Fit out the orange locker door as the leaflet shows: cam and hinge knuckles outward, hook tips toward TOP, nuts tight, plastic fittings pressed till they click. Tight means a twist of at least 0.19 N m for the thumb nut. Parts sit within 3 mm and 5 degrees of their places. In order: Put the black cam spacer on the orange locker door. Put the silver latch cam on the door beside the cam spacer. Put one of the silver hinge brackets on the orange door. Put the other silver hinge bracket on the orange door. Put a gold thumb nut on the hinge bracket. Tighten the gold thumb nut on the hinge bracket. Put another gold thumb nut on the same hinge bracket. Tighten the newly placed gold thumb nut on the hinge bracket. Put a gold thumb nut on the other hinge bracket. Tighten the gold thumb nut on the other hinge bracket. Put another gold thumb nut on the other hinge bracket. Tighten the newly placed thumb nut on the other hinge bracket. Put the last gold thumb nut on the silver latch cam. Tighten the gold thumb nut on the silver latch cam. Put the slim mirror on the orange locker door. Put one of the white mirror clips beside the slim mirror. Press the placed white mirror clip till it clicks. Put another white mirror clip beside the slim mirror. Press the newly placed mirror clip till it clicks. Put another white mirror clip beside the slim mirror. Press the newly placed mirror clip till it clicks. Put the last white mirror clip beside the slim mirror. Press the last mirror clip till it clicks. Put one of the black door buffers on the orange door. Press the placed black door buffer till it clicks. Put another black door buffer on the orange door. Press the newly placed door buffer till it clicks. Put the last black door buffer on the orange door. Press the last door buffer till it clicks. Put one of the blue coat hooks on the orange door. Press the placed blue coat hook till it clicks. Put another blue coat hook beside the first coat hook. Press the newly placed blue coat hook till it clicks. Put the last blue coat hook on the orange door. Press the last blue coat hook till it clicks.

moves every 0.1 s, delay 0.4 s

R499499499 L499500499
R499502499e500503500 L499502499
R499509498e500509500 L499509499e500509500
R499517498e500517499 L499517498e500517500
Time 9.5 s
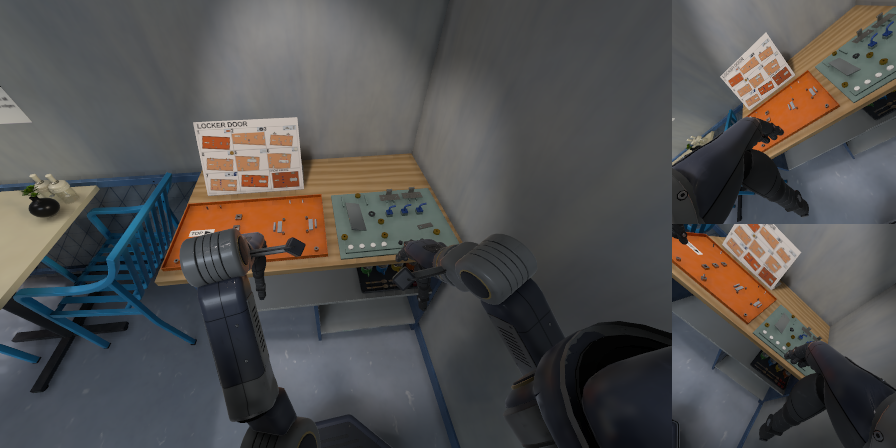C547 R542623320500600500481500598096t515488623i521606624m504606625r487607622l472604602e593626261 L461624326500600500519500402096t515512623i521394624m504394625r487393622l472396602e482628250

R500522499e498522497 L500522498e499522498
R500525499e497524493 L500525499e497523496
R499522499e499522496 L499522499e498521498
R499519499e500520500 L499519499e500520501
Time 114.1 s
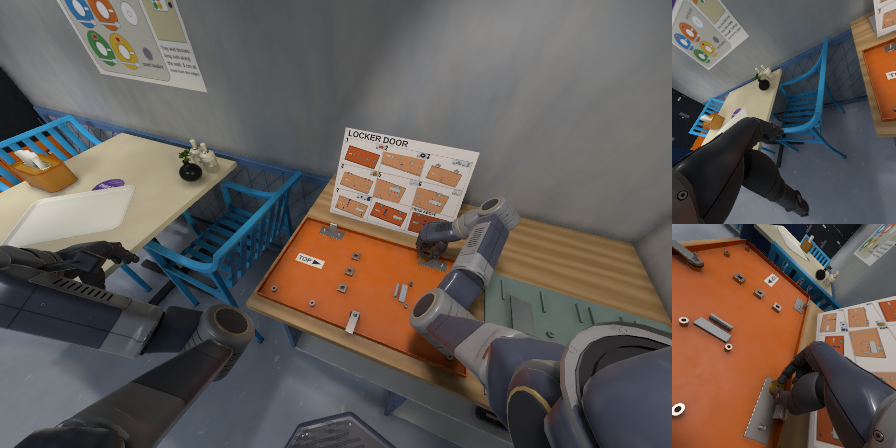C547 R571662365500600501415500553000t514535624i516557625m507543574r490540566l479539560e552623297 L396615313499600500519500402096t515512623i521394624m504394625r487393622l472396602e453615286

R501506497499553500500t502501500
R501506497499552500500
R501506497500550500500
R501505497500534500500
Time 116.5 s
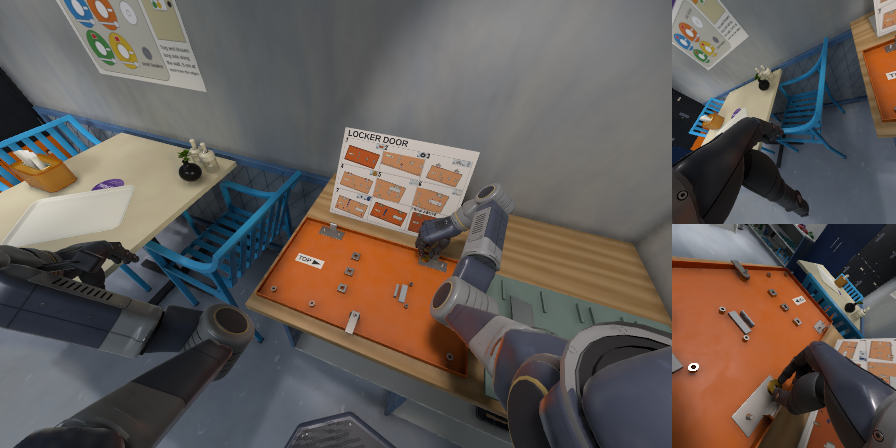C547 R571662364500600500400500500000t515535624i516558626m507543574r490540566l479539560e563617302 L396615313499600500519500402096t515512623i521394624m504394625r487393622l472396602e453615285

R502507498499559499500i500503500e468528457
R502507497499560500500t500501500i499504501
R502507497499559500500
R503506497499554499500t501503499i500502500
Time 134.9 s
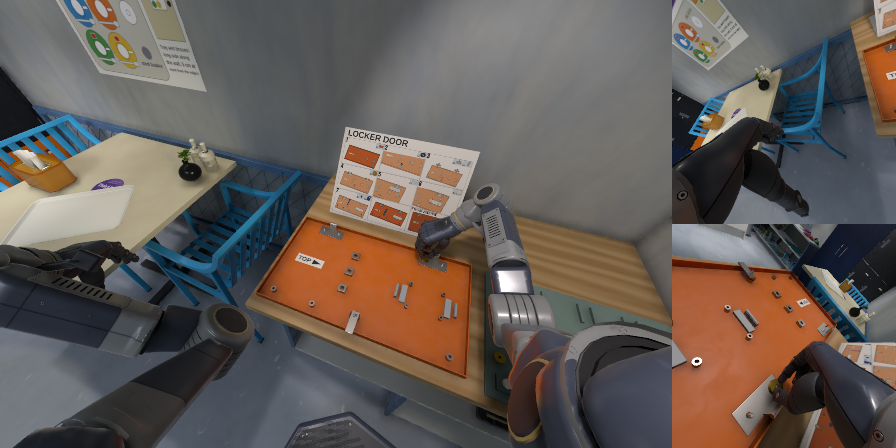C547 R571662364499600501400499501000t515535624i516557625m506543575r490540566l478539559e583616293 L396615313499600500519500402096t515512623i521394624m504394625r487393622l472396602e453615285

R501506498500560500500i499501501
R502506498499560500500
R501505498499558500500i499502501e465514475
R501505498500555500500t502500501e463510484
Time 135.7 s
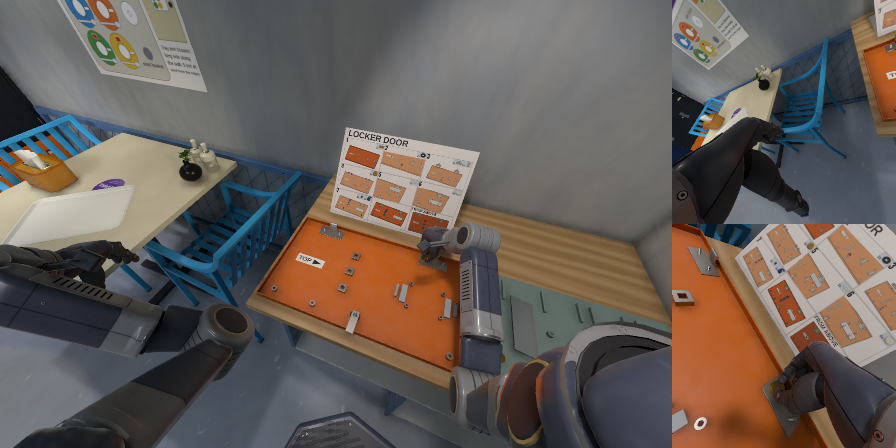C547 R571663365500600500496500600000t515536624i516557625m506543574r490540566l478539559e565636268 L396615314499600500519500402096t515512623i521394624m504394625r487393622l472396602e453615286

Rt501498500
hold
hold
R502501497499480500500
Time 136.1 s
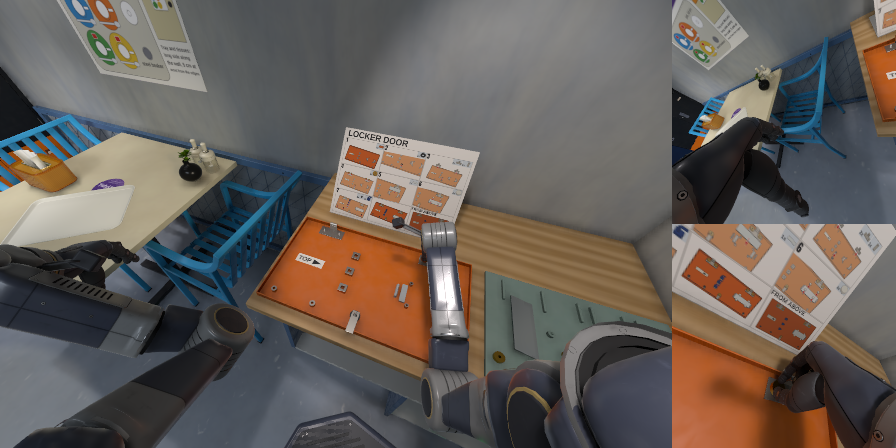C547 R571663365500600501558499581000t515537625i516558626m506543574r490540566l478539559e553637268 L396615314499600500519500402096t515512623i521394624m504394625r487393622l472396602e453615285

R502496498499459500500i499503500e518501492
R502495499500450501500t500499500e531498497
R502496499501447501500t499500500i500501499e535495504
R502498498501444500500i500499500e533491513
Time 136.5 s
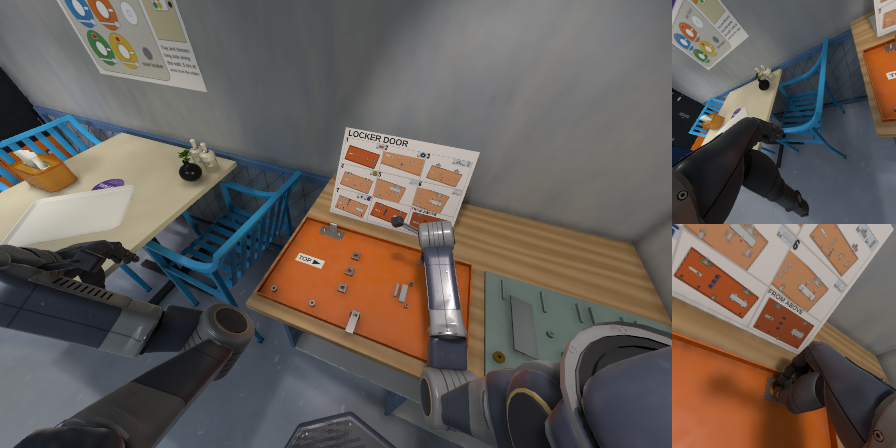C547 R571662365501600500555500583000t516536624i516558626m506543574r490540566l478539559e553637269 L396615314499600500519500402096t515512623i521394624m504394625r487393622l472396602e453615286

R502499499501443500500i500499500
R501498500501443501500i500499500
R500498499501442501500
R500498499500442501500
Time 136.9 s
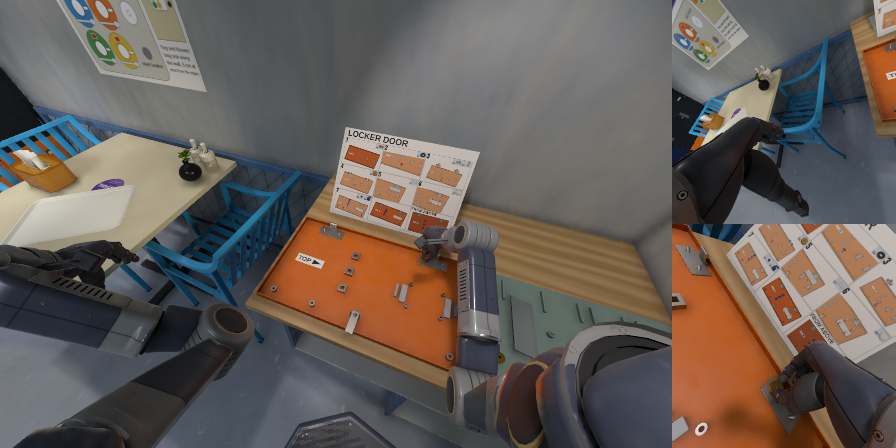C547 R571662364501600499470501595002t515535625i516559626m506543575r490540566l478539559e567635269 L396615313499600500519500402096t515512623i521394624m504394625r487393622l472396602e453615285

R500499499500443501500
R500502499501458501500
R500507498501482500500
R499508497500511500500
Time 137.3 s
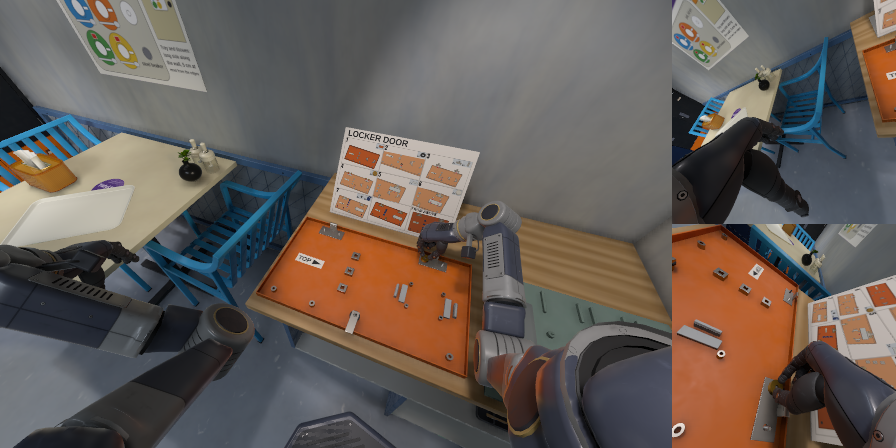C547 R571662364500600499407501537001t515535625i516558626m506543575r490540566l478539559e579624285 L396615313499600500519500402096t515512623i521394624m504394625r487393622l472396602e453615285

R500506497500539499500t500501500
R501506498499555499500
R501506498499559500500
R501506498500559500500
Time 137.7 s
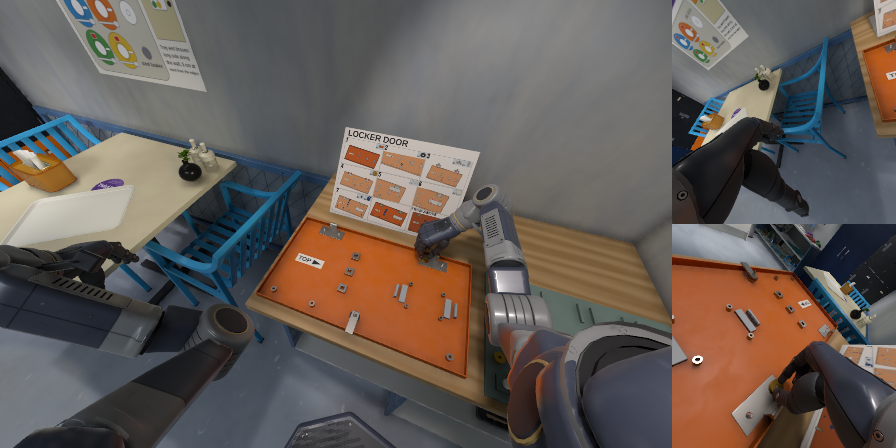C547 R571663364500600500400500503001t515535625i516558625m506543574r490540566l478539559e582617294 L396615313499600500519500402096t515512623i521394624m504394625r487393622l472396602e453615285

R501506498500560500500
R500506498499558500500t502501499
R500505498500556501500e467511481
R501505498500554500500e465507490
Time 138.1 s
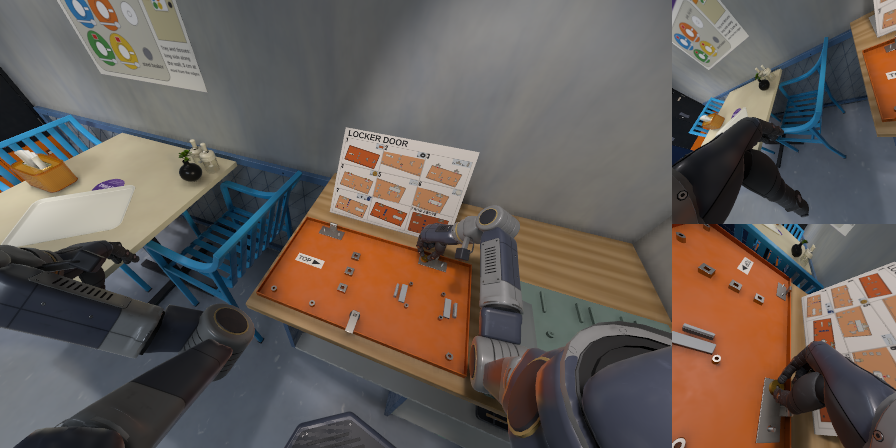C547 R571663365500600500431500573001t514535625i516558625m506543575r490540566l478539559e575630279 L396615314499600500519500402096t515512623i521394624m504394625r487393622l472396602e453615286

R501505497499553500500e470502499
R501505496500547500500t501501500i500502500e481500505
R502505496500529500500
Rt500500501
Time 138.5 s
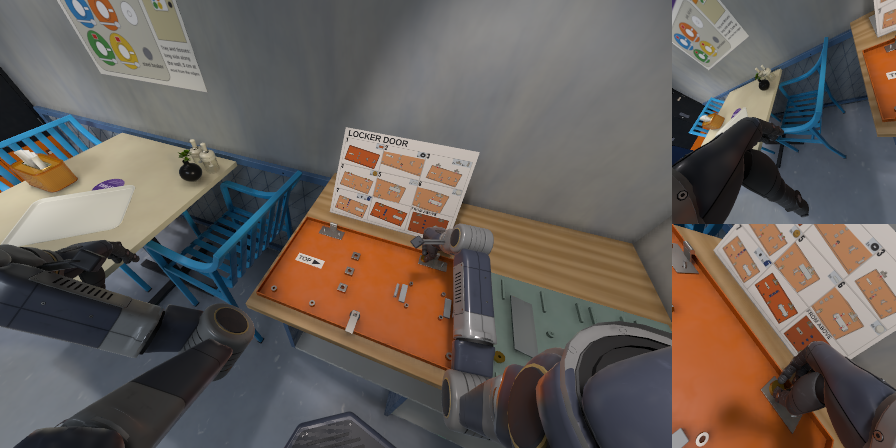C547 R571663365500600500510500600000t515536624i516557625m506543574r490540566l478539559e561637267 L396615314499600500519500402096t515512623i521394624m504394625r487393622l472396602e453615286

Ri500500501
Rt499499501
R502504497499496500500
R502500497499478500500i499500500
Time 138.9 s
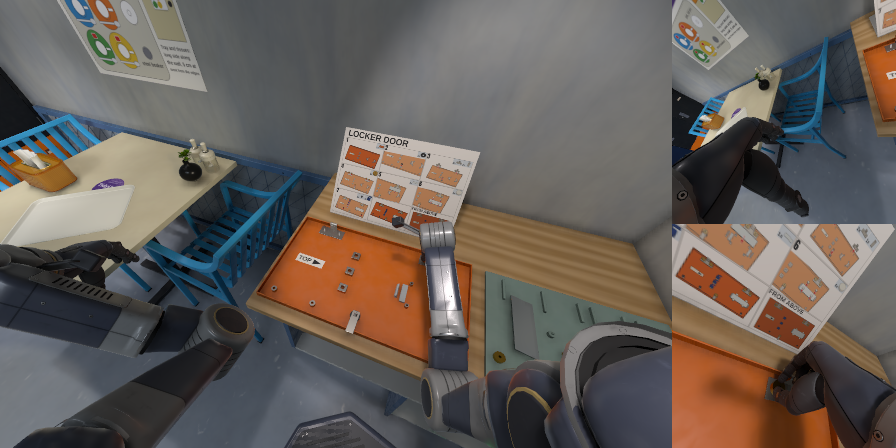C547 R571663365500600501559499580000t516536624i516559625m506543575r490540566l478539559e553637268 L396615314499600500519500402096t515512623i521394624m504394625r487393622l472396602e453615285

R502496498499460500500e515501493
R502495499500452500500t499499500e525498498
R502496499501451500500e527495505
R501498499501449500500e525493514
